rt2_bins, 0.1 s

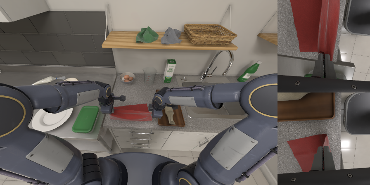R 388 -70 116, 14 12 -98, -99 -1 -14, 2. L 382 189 148, 14 0 -99, -99 0 -14, 2. Base. Head 3 48. Camera 51 4 693, 67 3 -74, 5 -100 0

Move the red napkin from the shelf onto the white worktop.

0 128 128 128 128 129 131 248 124 128 125 128 130 131 246 128 128 128 128 128
